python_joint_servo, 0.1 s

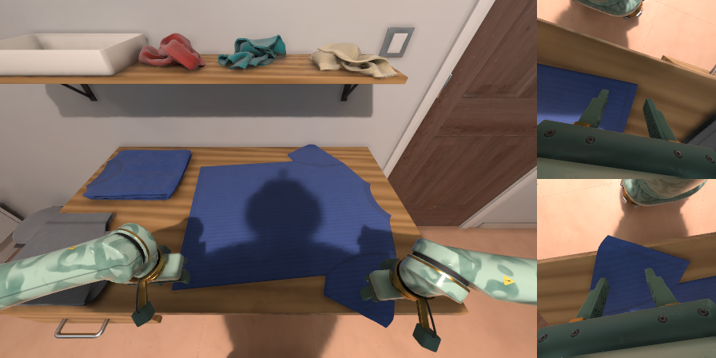R joints 66 70 -93 142 -157 92 -135, 300 -261 817, 9 0 -100, -7 100 -1, 57. L joints 46 61 -68 137 83 -106 109, 332 238 814, 12 0 -99, -7 100 0, 55. Torso joints 293. Base. Head 0 45. Camera 165 0 1331, 71 0 -70, 0 -100 0
right.servo_j([1.146, 1.224, -1.620, 2.476, -2.748, 1.611, -2.356])
right.gripper.move(0.057)
left.servo_j([0.810, 1.063, -1.190, 2.389, 1.441, -1.857, 1.907])
left.gripper.move(0.055)
torso.move(0.293)
base.move(0.000, 0.000, 0.000)
head.move(-0.001, 0.782)

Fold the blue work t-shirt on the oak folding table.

right.servo_j([1.109, 1.165, -1.642, 2.441, -2.819, 1.600, -2.319])
right.gripper.move(0.054)
left.servo_j([0.788, 0.988, -1.213, 2.337, 1.359, -1.859, 1.931])
